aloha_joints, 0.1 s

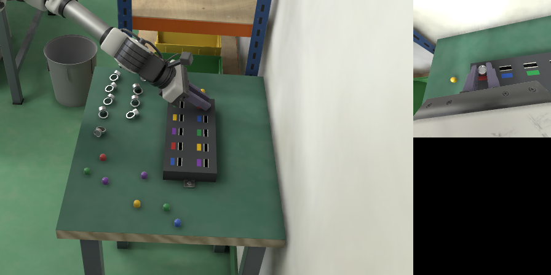R joints -65 96 103 112 137 42 114, 863 62 845, 78 -10 -61, -13 -99 0, 19. Torso joints 558. Camera 577 -927 1701, 21 69 -69, 97 -22 8
[-1.139, 1.682, 1.794, 1.961, 2.392, 0.731, 1.990, 0.18, 0.558]

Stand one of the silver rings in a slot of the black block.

[-1.138, 1.682, 1.796, 1.960, 2.391, 0.732, 1.992, 0.24, 0.558]
